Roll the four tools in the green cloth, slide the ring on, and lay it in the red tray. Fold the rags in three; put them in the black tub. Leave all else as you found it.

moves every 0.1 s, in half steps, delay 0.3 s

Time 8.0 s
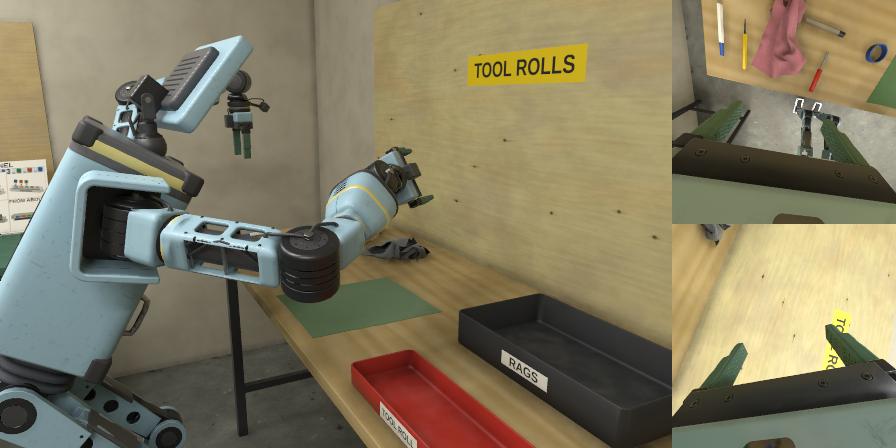C514 R549563563556520580477410538110e486572450 L425551660501600500540500409110e349510659

R477598405483524570500
R464584409486522569500
R454572415487518563500
R449558420486516558500
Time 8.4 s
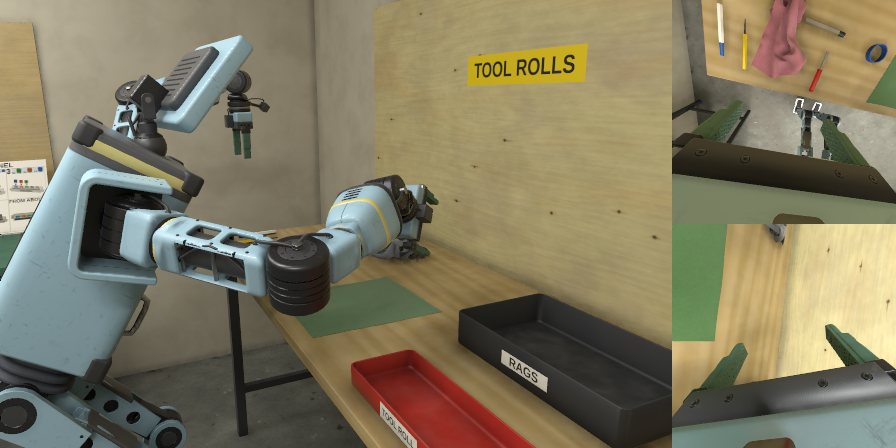C514 R549588542548559565536419547110e482573441 L425551660501600500540500409110e349509659

R446546427487514554500
R446534436490512549500
R446526444491510543500
R449518449492508539500
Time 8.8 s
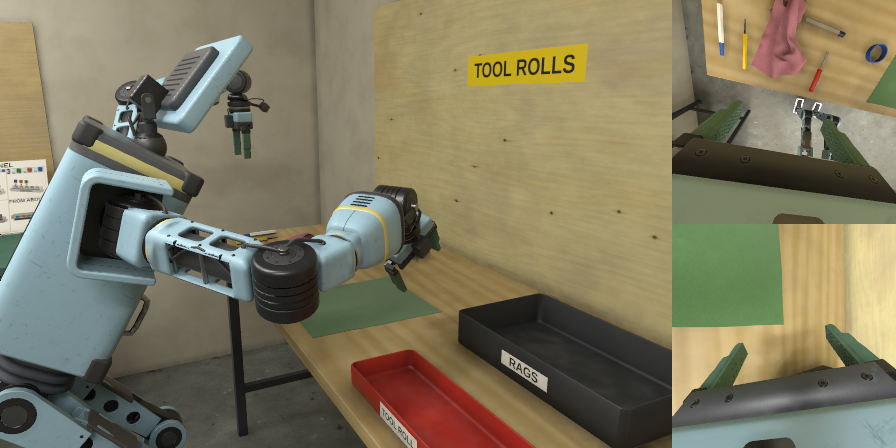C514 R537604522520583552577454545110e478572434 L425551660501600500540500409110e349509659

R452512455493506535500
R459508463494504529500
R464504468495502525500
R470502475496502522500
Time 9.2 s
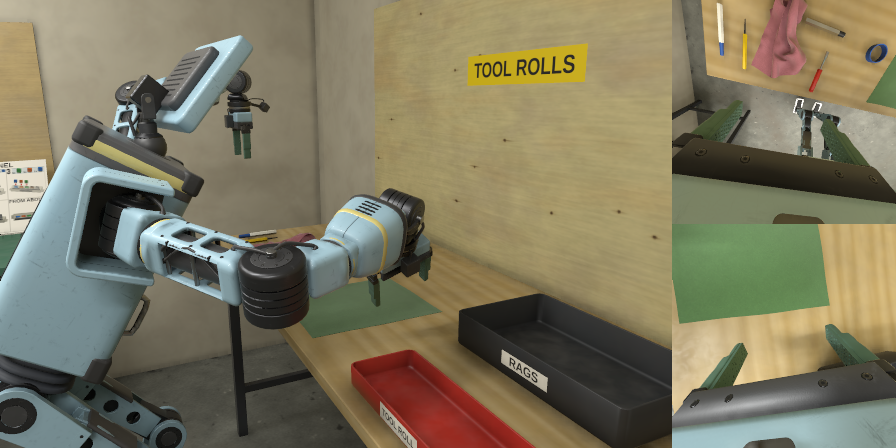C514 R525608511497589546589481541110e475572430 L425551660501600500540500409110e350509660

R477500481497502516500
R484500487498502510500
R491500492499500506500
hold
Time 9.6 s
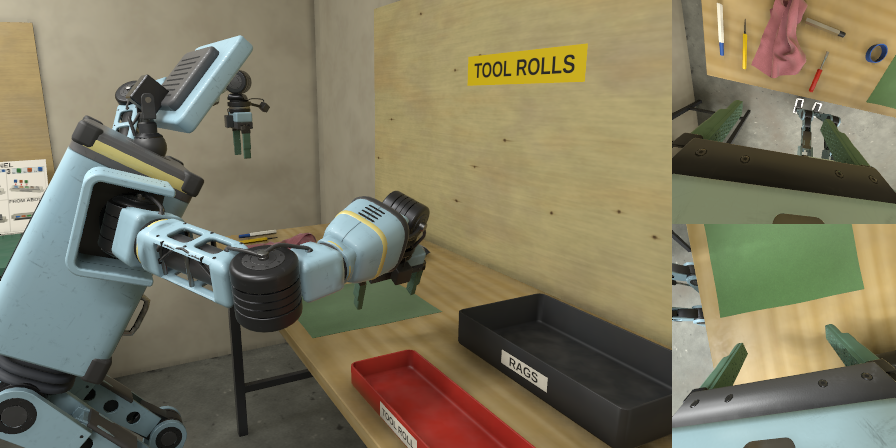C514 R519609506485588544592496540110e473572427 L425551660501600500540500409110e349509659

hold
hold
L500500502
L495502505500502500500
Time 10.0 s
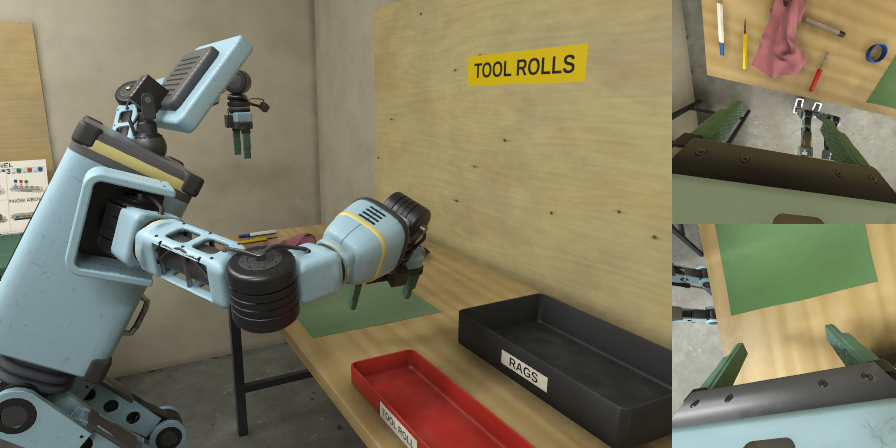C514 R517608504482588544592500539110e473572427 L425551660501600500540500409110e350509660

L491502512500504498500
L486504518501504496500e481506502
L481506523501506496500e475508501
L478508526501508494500e471512502
